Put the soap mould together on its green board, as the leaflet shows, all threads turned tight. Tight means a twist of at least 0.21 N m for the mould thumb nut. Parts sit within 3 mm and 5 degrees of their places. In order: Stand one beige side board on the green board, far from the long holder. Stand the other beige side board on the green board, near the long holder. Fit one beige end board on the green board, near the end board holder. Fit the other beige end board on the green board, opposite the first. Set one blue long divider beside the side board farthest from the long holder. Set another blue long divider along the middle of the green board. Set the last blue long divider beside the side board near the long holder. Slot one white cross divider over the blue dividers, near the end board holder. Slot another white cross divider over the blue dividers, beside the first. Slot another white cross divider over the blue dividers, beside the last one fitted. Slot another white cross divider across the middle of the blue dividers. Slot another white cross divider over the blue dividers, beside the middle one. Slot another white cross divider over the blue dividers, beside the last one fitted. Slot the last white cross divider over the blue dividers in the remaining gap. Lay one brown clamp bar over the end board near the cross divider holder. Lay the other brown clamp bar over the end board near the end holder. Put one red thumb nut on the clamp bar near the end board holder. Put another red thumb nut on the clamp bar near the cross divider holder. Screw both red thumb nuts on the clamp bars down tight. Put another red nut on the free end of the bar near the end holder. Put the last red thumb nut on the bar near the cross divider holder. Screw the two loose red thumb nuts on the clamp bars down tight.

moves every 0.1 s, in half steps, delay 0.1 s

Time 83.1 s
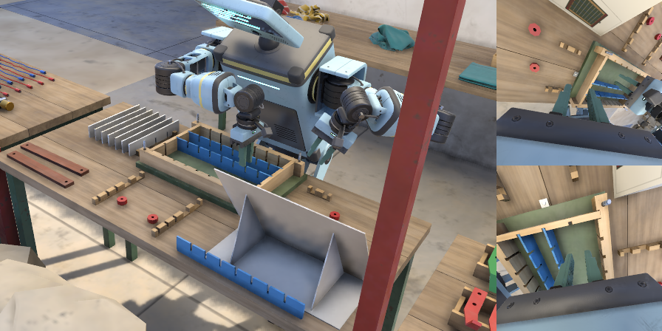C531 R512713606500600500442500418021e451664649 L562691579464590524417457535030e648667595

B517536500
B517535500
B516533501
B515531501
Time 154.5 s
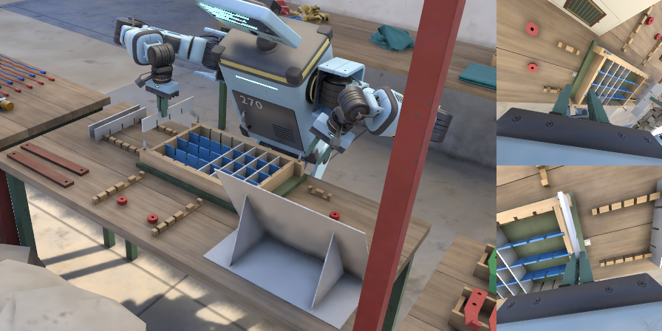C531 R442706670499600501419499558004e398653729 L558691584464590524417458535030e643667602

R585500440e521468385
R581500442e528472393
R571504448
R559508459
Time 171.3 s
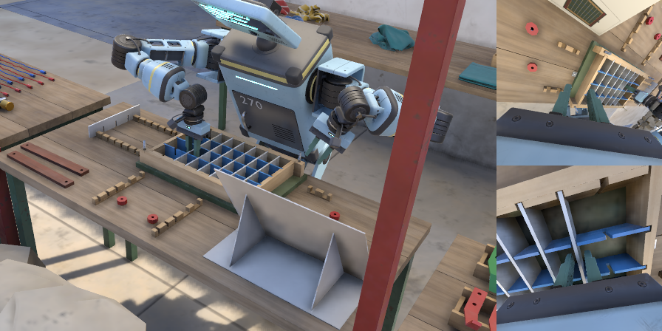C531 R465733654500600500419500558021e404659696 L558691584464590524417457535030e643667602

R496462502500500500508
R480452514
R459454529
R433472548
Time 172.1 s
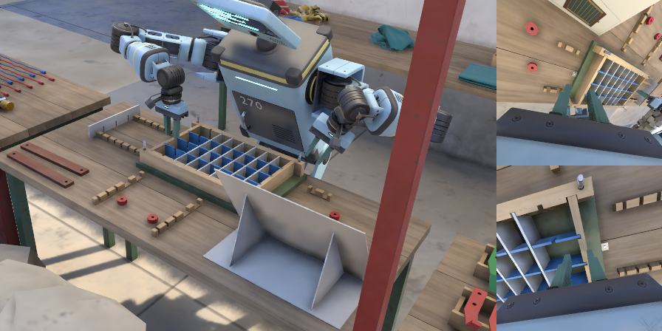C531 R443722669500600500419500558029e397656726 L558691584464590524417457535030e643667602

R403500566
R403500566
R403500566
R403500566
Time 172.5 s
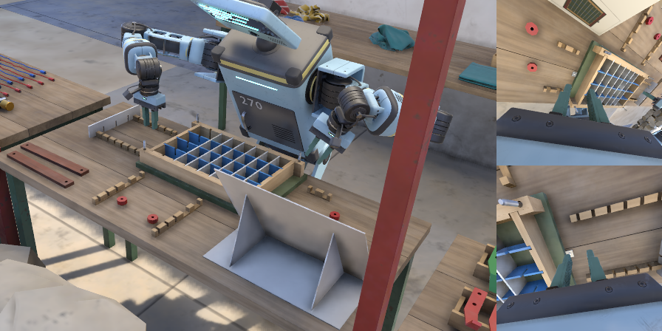C531 R422722684500600500419500558029e399664755 L558691584464590524417457535030e643667602

R405500566
R404500568
R405502566
R407500564
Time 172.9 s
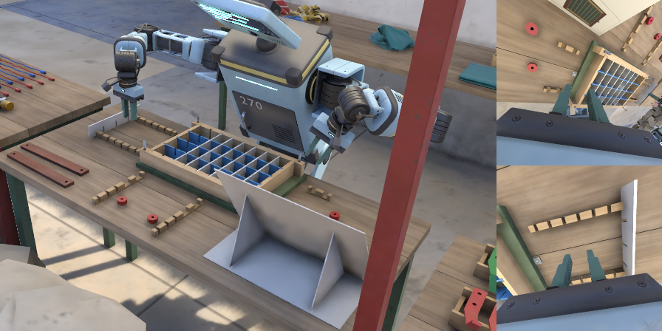C531 R401722700500600500419500558029e407670774 L558691584464590524417457535030e643667602

R413500560
R425502552e517514522 Le500498500
R443508539
R465514523
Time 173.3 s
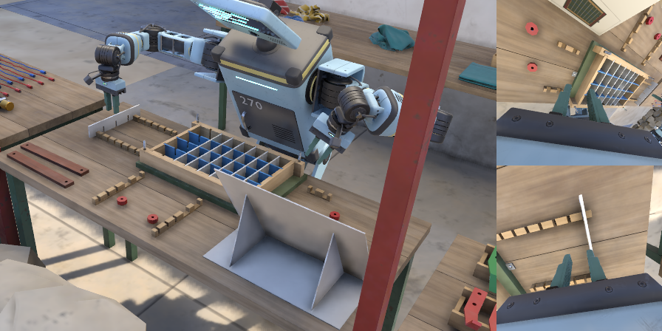C531 R383723712500600500419500558029e413673782 L558691584464590524417457535030e643667602

R480518512
R492512504
hold
hold
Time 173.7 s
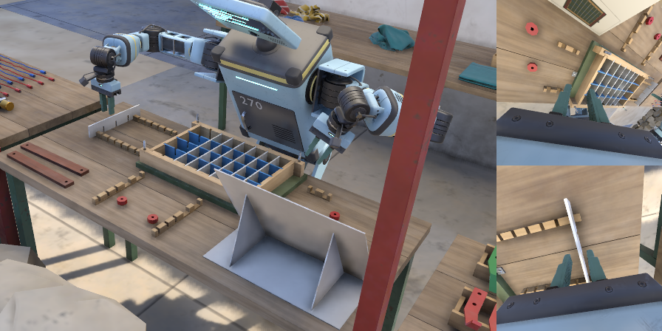C531 R379726715500600501419500558029e414674783 L558691584464590524417457535030e643667602

hold
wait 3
R500514500
R500528500
R500538502
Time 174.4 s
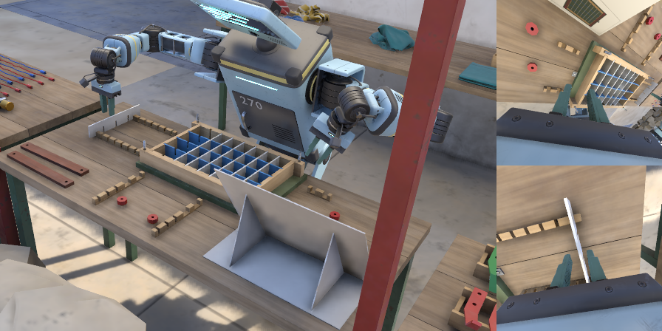C531 R379728715500600501419500558029e414674783 L558691584464590524417457535030e643667602

R500540502
R500534500
R500526500
R500512500
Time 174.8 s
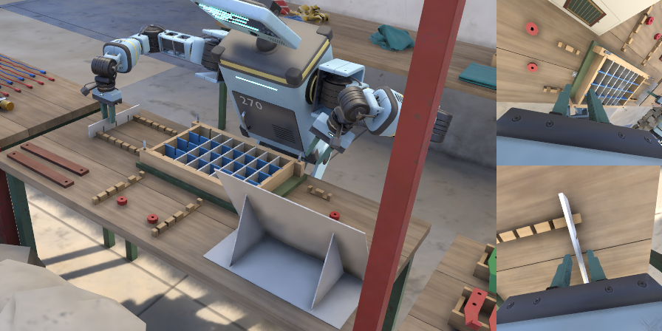C531 R379736715500600501419499558029e413674783 L558691584464590524417457535030e643667602

hold
R500500500
R500500500500500500471
hold
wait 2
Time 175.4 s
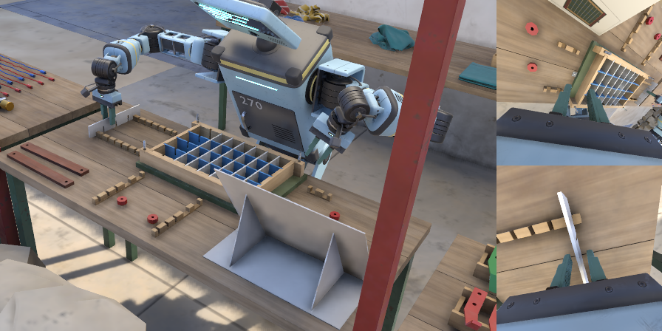C531 R379736715500600501419499558029e413674783 L558691584464590524417457535030e643667602

hold
hold
hold
hold
R500490500
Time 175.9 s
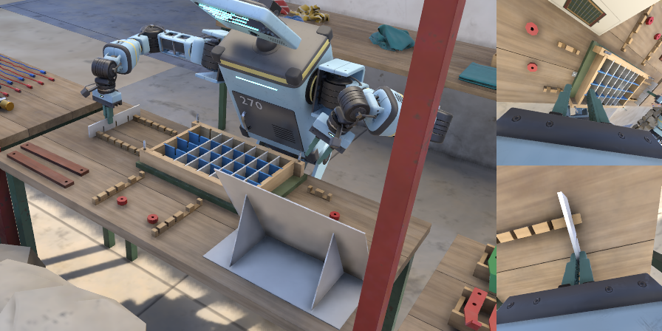C531 R379736715500600501419499558004e413674783 L558691584464590524417457535030e643667602

R500470500
R500452500
R502442500
R504438496
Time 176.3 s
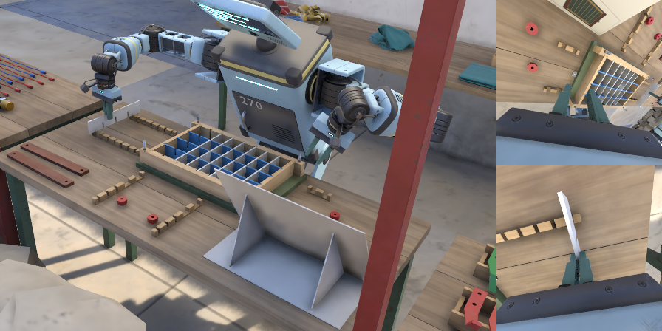C531 R379731715500600501419499558004e414673783 L558691584464590524417457535030e643667602

R508438492
R516440488
R526444483
R535450477
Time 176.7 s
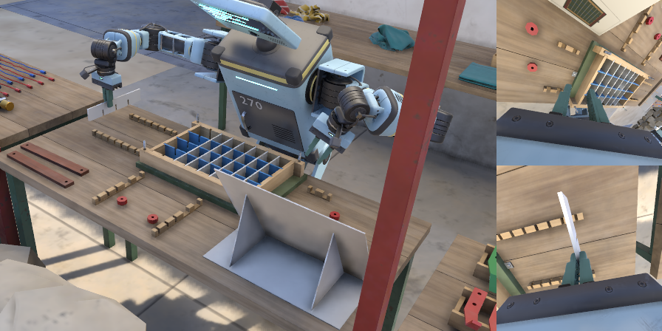C531 R382715713500600500419499558004e412672782 L558691584464590524417457535030e643667602

R545460469
R559470457
R573480446
R583490442
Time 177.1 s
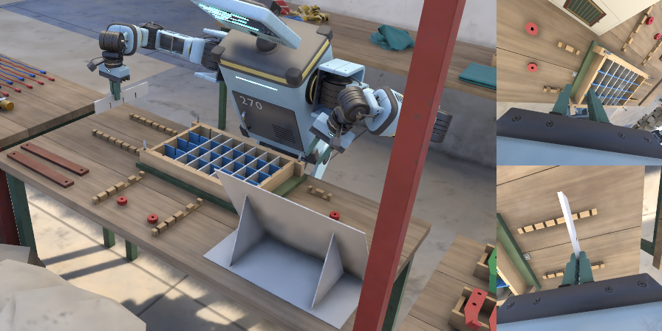C531 R391708706499600501419499558004e410670778 L558691584464590524417458535030e643667602

R585498440
R587500440e473470447 Le500502500
R587500438e473462439
R585498438
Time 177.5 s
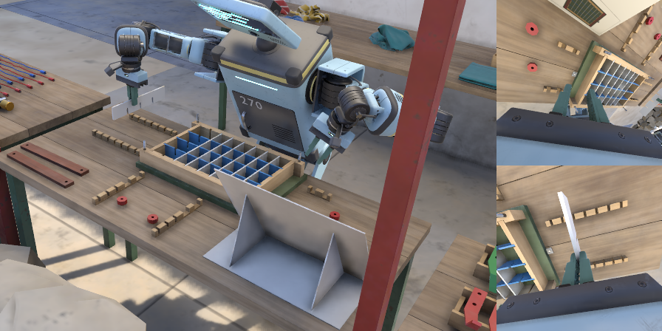C531 R410707693500600501419499558004e404666768 L558690584464590524417457535030e643667602

R587502440
R585500440
R585500440e486460400
R581502442e494458400
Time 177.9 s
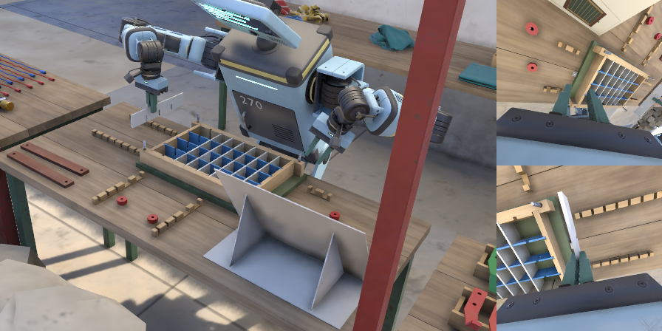C531 R429706679499600501419499558004e399657749 L558691584464590524417458535030e643667602

R575504446
R561508455
R547512465
R535514473
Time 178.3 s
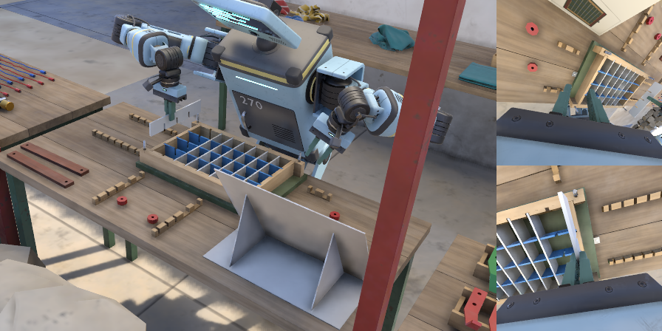C531 R445708668499600501419499558004e398650728 L558691584464590524417458535030e643667602

R531518477
R528524481
R522530483
R514534490
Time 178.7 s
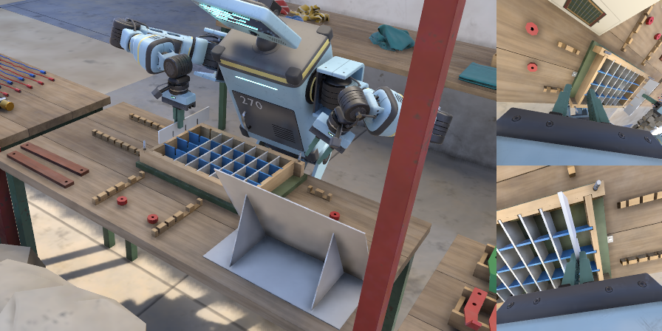C531 R453713662500600500419500558004e400651715 L558691584464590524417457535030e643667602

R508532494
R504522498
hold
hold
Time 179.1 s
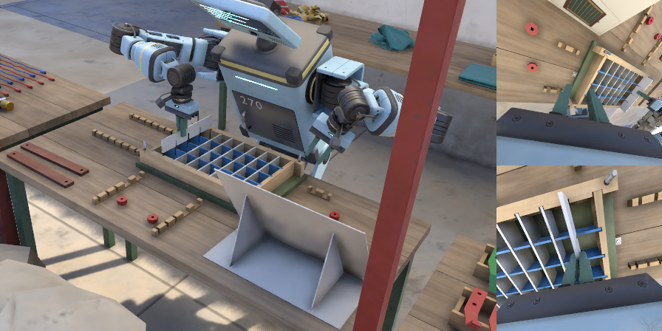C531 R455718661500600500419500558004e400653713 L558691584464590524417457535030e643667602

R500500500
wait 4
R500502500
R500506500
R500508500e500496500
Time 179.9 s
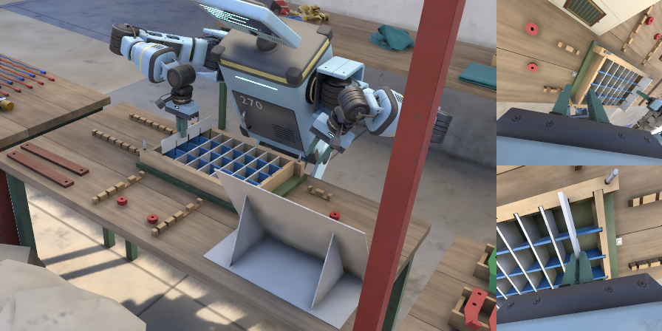C531 R455719661500600500419500558004e400653713 L558691584464590524417457535030e643667602

R500510502
R500510502
R500512500
R500510500
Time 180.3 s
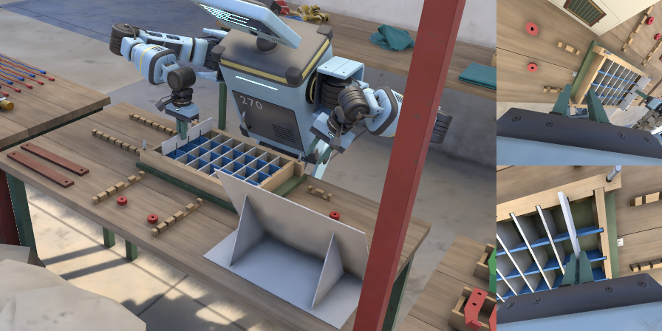C531 R455722661500600500419500558004e400654713 L558691584464590524417457535030e643667602

R500510500
R500510500
R500512500
R500512500
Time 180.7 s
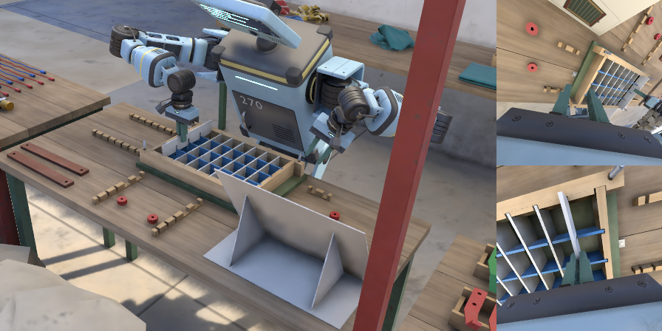C531 R455724661500600500419500558004e399655712 L558691584464590524417457535030e643667602

R500510500
R500510500
R500510500
R500510500
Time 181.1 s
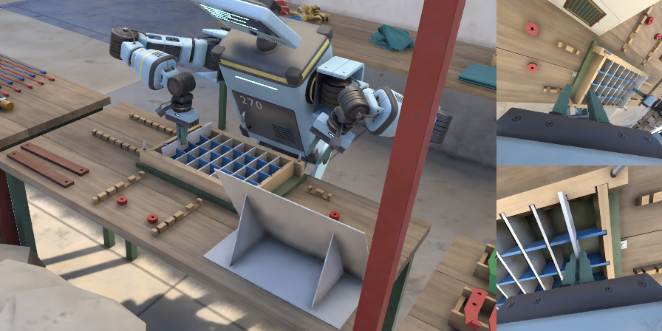C531 R455726661500600500419500558004e399656712 L558691584464590524417457535030e643667602

R500512500
R500512500
R500510500
R500510500
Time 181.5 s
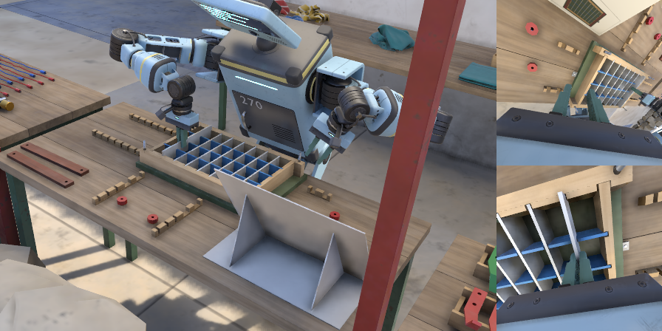C531 R455729661500600500419500558004e399658711 L558691584464590524417457535030e643667602

R500512500
R500512500
R500510500
R500510500
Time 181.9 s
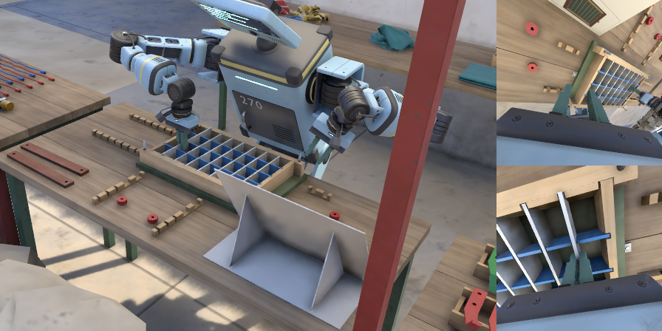C531 R455731661500600500419500558004e399659711 L558691584464590524417457535030e643667602

R500510500
R500508500
R500504500
hold
hold
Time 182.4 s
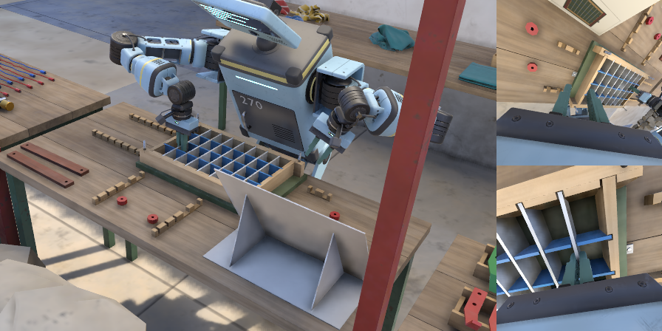C531 R455733661500600500419500558004e399661711 L558691584464590524417457535030e643667602

R500500500
hold
hold
hold
R500500500500500500517
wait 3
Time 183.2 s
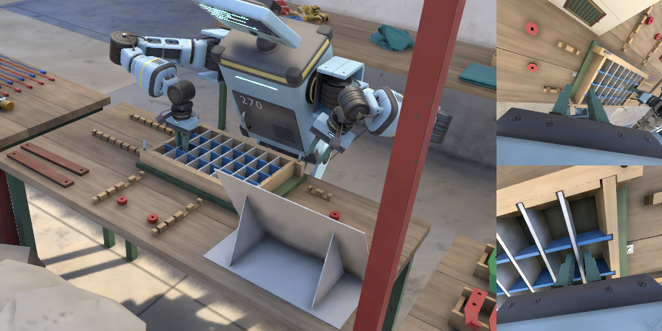C531 R455733661500600500419500558021e399661711 L558691584464590524417457535030e643667602

R500496500
R500484500
R500470500
R500456500
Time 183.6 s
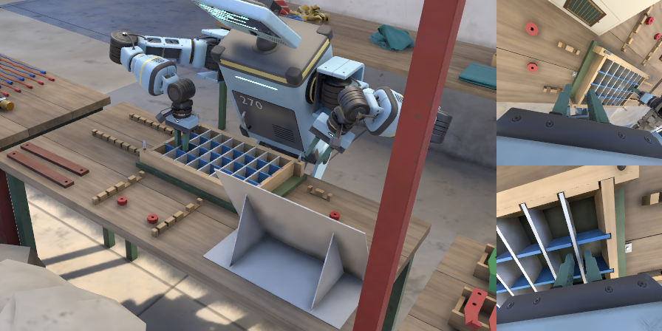C531 R455730661500600500419500558021e399660711 L558691584464590524417457535030e643667602

R500452500
R500460500
R500474500
R500486500
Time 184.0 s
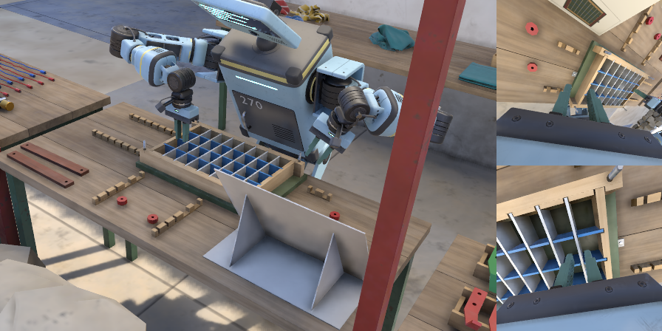C531 R455721661500600500418500558021e399655713 L558691584464590524417457535030e643667602

hold
hold
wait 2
B500498500
B501493500
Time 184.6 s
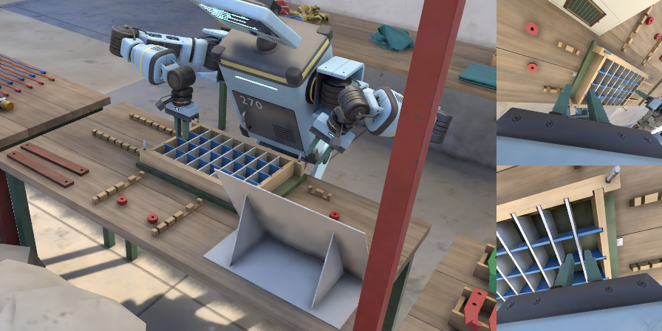C531 R455720661500600500419500558021e399655713 L558691584464590524417457535030e643667602

B502486500
B503480500
B504475500
B505471500
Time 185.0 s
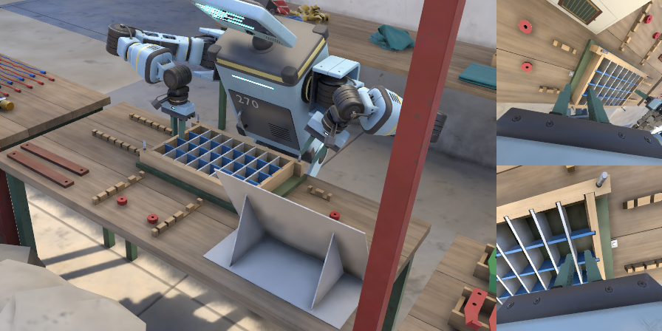C531 R449720664500600500419500558021e392655716 L552691587464590524417457535030e636667606

B505468500
B505466500
B506466501
B506467501
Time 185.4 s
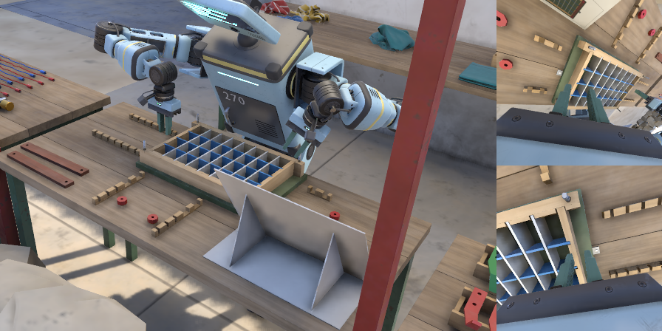C531 R436720670500600500418500558021e378655723 L538691594464590524417457535030e622667612

B505469500
B504472500
B504476500
B503481500
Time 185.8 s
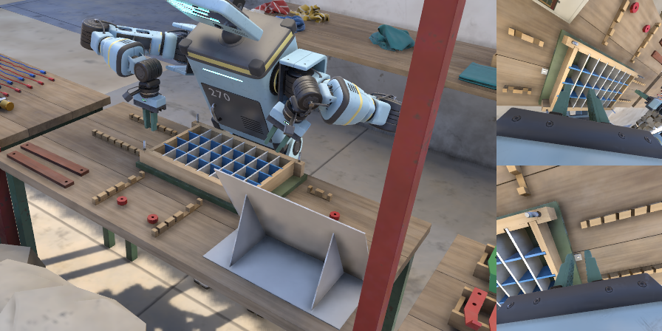C531 R425720675500600500418500558021e369655727 L527691599464590524416458535030e613667617

B502487500
B501493500
hold
hold
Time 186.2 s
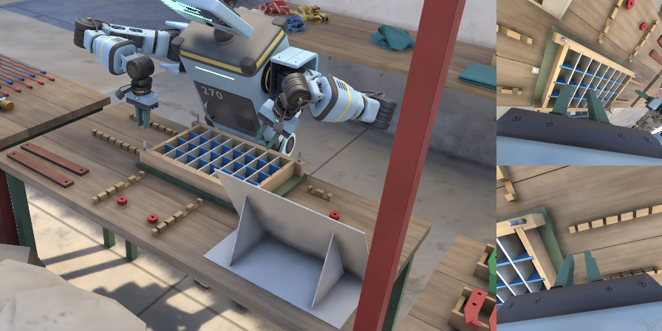C531 R419720678500600500418500558021e363655730 L521691602464590524416458535030e607667620

hold
hold
hold
R482500490500510500539
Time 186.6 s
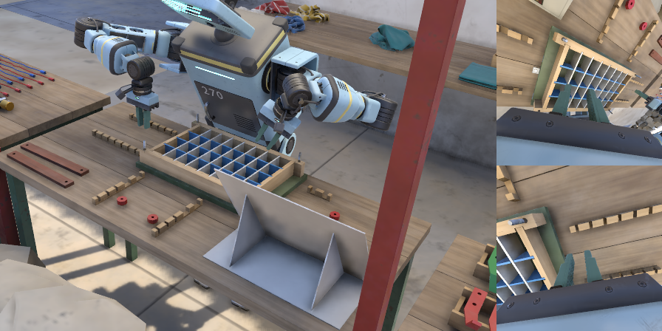C531 R419720678500600500418500558021e364655730 L522691602464590524416457535030e607667620

R462500479500522500500
R437502467500536500500
R415502458500546500500
R403502450500554500500e496506514
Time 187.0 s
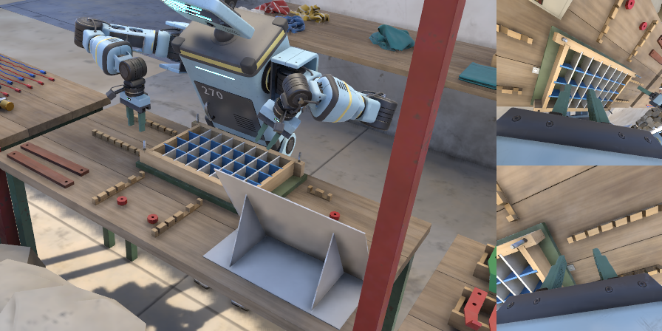C531 R409720673500600500432500573060e362657734 L522691602464590524416457535030e607667620

R399502448500556502500e500500502
R397502446500556502500e500502496
R397502446498558500500e502506486
R397502446498558502500e503504478
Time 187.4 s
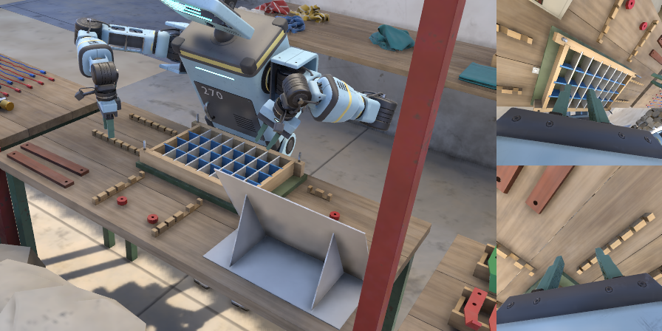C531 R389721663500600501464499593060e362657734 L522691602464590524416457535030e607668620

R399502446500556502500e505502466
R399502444500556502500
R399502444498558502500
R401502446498556502500
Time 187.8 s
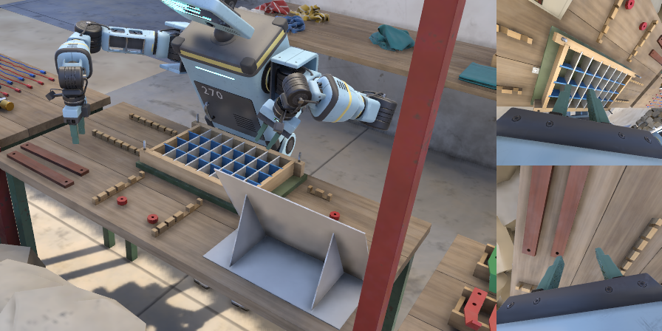C531 R366722651500600501507499600060e364658727 L522691602464590524416457535030e607667620

R405500448500552500500
R419500456500546500500
R435502463498538502500
R453500473498526502500
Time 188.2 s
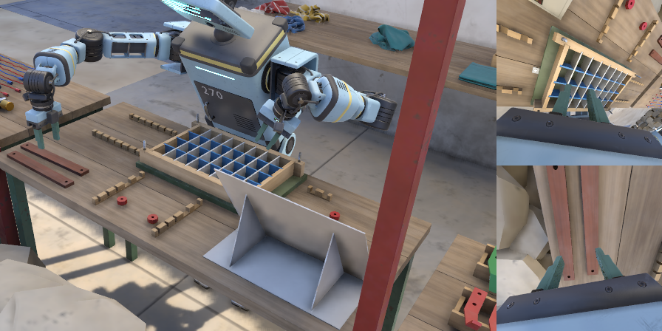C531 R346722641501600501545499589060e368661713 L522691602464590524416458535030e607667620

R470500481500516502500
R486500488500508502500
hold
hold
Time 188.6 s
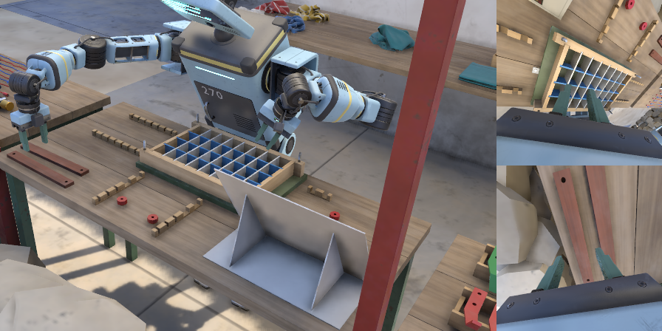C531 R338722637500600501558499582060e373663705 L522691602464590524416457535030e607667620

hold
hold
hold
hold
R498518500
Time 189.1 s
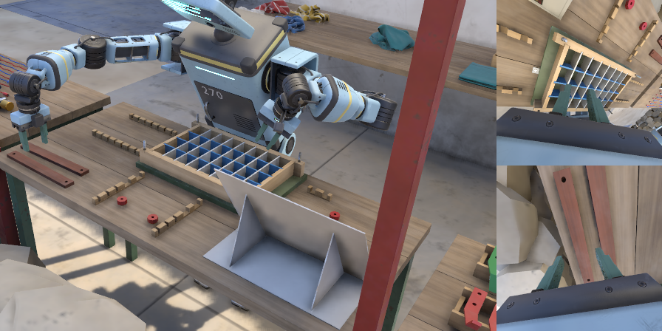C531 R338722637500600501558500582060e373663705 L522691602464590524416457535030e607667620

R498538500
R500556500
R500564500
R500568500
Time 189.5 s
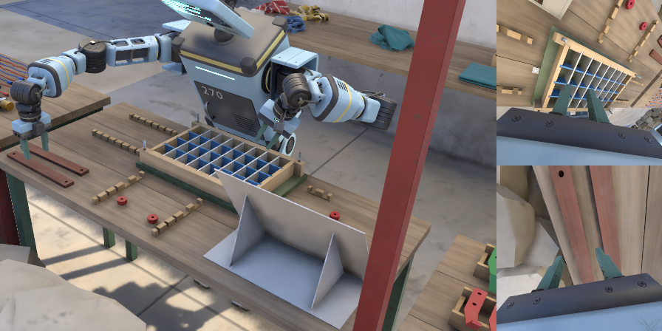C531 R338731637500600501558499582060e373667705 L522691602464590524416457535030e607667620

R500562500
R500546500
R500530500500500500460
R500516500500500500460
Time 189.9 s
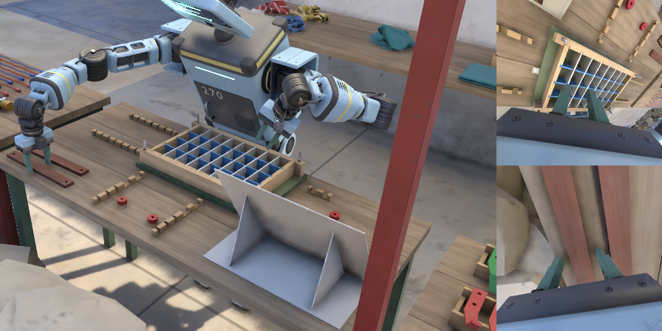C531 R338744637500600501558499582058e374675703 L522691602464590524416457535030e607667620

R500506500500500500460
R500500500500500500460
R500500500500500500490
R500500500500500500490
R500496500500500500490
R500480500
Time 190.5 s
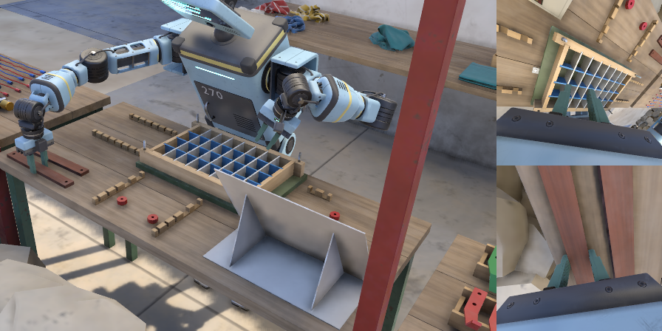C531 R338745637500600501558499582035e374675703 L522691602464590524416457535030e607667620

R500458500
R500442500
R500434500
R500432500
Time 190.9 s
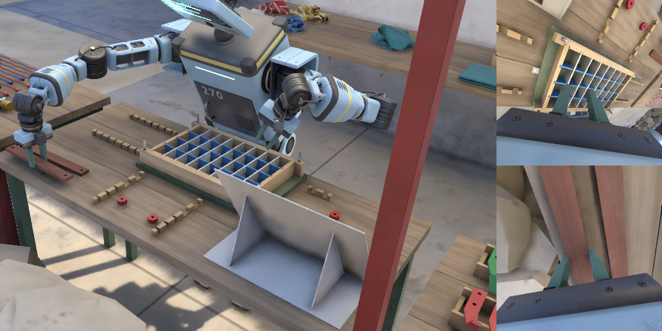C531 R338735637500600501558500582035e373669705 L522691602464590524416457535030e607667620

R504434500
R512436504
R520438508e493456522
R528450511500496500500e489464528
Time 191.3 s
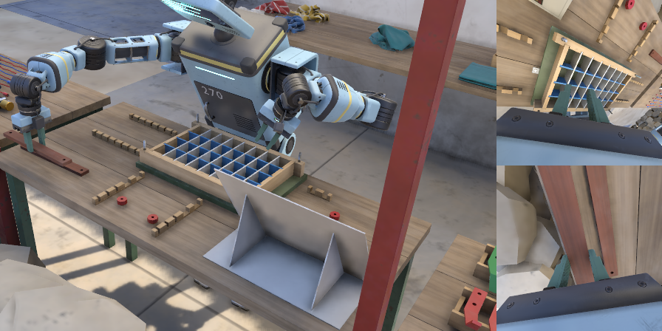C531 R339722637500600501558500582035e372663706 L522691602464590524416457535030e607667620

R538464515500488500500e485476536
R552478521500474500500e481480544
R567486526500462500500e481484548
R589492534500454498500e481488552
